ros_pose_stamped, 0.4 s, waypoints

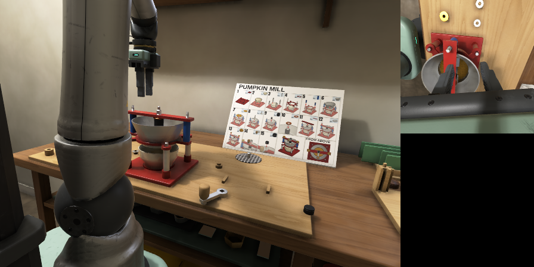R 399 165 1048, -1 0 -100, 98 18 -1, 45. Base. Camera -199 -274 1117, 89 37 -26, 39 -92 5
pose: {position: {x: 0.3991, y: 0.1646, z: 1.0475}, orientation: {x: -0.639, y: -0.769, z: 0.004, w: 0.002}}
gripper: {position: 0.0448}
base: {forward: 0.0000, left: 0.0000, turn_left: 0.000}

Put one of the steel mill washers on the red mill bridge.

pose: {position: {x: 0.4296, y: 0.2146, z: 1.0099}, orientation: {x: -0.604, y: -0.797, z: 0.000, w: -0.004}}
base: {forward: 0.0000, left: 0.0002, turn_left: 0.000}
